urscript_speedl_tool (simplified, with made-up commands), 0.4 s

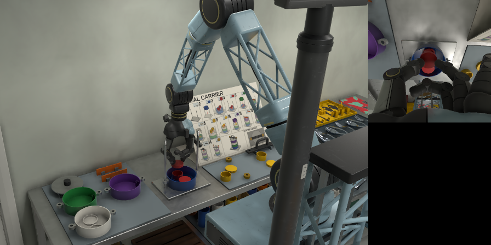R -3 861 1401, 0 100 -1, 85 0 53, 25, tips 0 -25 176, 30 123 158, 0 23 179, -30 -26 119. Base. Camera 972, 1 45 89, 100 -2 0

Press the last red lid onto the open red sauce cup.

speedl(in_tool([-0.004, -0.001, 0.009, 0.00, 0.00, 0.00]), a=5)
rq_move(238)
set_thumb([0.000, 0.000, 0.000])
set_index([0.000, 0.000, 0.000])
set_middle([0.000, 0.000, 0.000])
set_ring([0.000, 0.000, 0.000])
set_base([0.000, 0.000, 0.000])
